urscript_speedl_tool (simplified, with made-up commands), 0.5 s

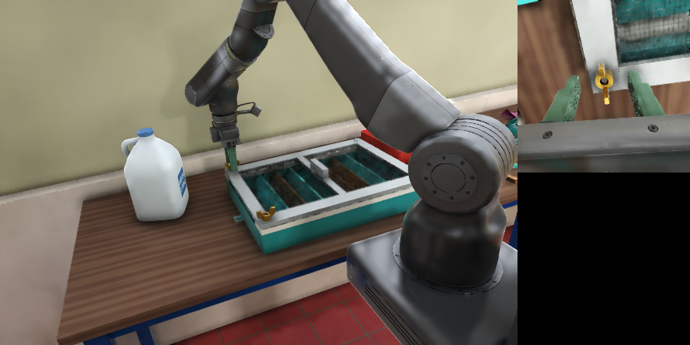R -119 434 935, 0 100 0, 27 0 -96, 52. Base. Camera 533, -4 45 89, 100 9 0

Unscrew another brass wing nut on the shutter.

speedl(in_tool([0.001, 0.000, 0.013, 0.00, -0.01, 0.01]), a=5)
rq_move(227)
set_base([0.000, 0.000, 0.000])
